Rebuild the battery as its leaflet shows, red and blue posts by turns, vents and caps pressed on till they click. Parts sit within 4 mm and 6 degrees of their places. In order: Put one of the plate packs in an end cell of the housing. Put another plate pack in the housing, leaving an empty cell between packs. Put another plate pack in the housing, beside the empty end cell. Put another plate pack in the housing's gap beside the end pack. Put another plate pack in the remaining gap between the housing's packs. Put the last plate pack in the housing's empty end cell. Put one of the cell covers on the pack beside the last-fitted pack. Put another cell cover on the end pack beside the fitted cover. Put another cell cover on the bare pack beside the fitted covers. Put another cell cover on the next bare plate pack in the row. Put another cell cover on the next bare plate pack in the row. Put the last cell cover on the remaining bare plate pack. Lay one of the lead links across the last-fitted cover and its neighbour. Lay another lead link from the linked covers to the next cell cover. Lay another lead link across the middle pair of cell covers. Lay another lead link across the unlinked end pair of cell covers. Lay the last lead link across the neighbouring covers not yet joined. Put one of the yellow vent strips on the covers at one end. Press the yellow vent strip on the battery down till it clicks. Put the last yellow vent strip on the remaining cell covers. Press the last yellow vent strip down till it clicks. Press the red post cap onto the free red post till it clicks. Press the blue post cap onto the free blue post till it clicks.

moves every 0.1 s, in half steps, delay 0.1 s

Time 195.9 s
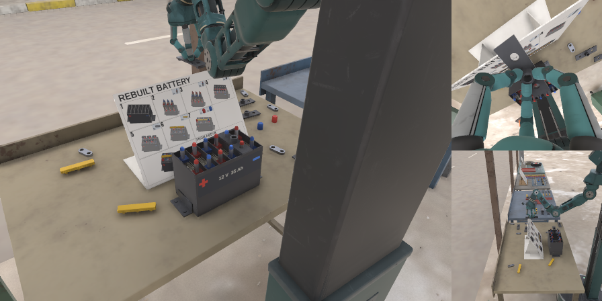C535 R476580493512599499591488460015t500484651i516509652m488507651e499564443

Rt501532478i460475460m537481467 B438502469
Rt501532478i460475460m537481467 B444502473
Rt501532478i460475461m537481468 B451501477
Rt501532478i460475461m537481468 B460501482
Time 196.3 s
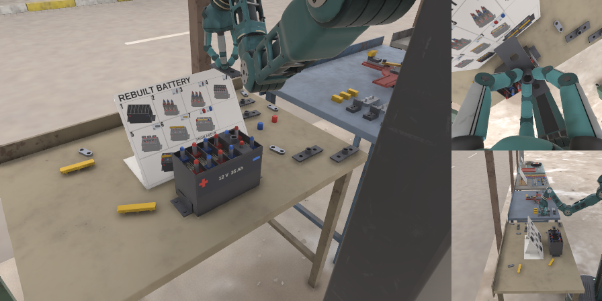C535 R500579474512599498587489451015t500484651i516509652m488507651e519564422

Rt501532478i460475461m537481468 B469501485
R495504505t501532478i460475461m537481468 B480500490
Rt501532478i460475461m537481468 B491500496
Rt501532478i460475461m537481468
